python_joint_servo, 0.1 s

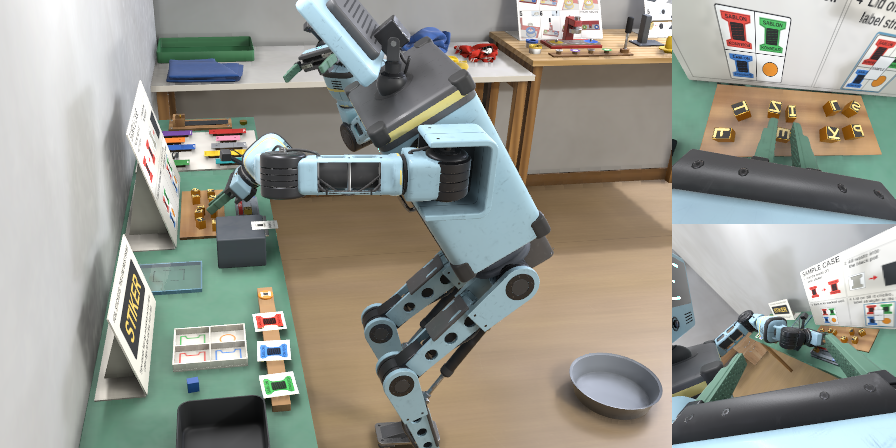R joints 37 50 62 140 -54 85 18, 301 -318 1121, 55 81 -22, 72 -59 -36, 110. L joints 123 -2 -105 93 -139 76 98, 560 -116 837, 72 -13 -68, -17 -98 0, 19. Torso joints 331. Base. Camera 529 1625 1672, -14 -88 -46, -99 15 2
right.servo_j([0.650, 0.868, 1.079, 2.437, -0.943, 1.482, 0.316])
right.gripper.move(0.110)
left.servo_j([2.138, -0.043, -1.828, 1.619, -2.423, 1.335, 1.707])
left.gripper.move(0.019)
torso.move(0.331)
base.move(0.000, 0.000, 0.000)

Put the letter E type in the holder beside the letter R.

right.servo_j([0.650, 0.868, 1.080, 2.437, -0.942, 1.482, 0.317])
left.servo_j([2.179, -0.041, -1.818, 1.634, -2.385, 1.342, 1.705])
left.gripper.move(0.000)
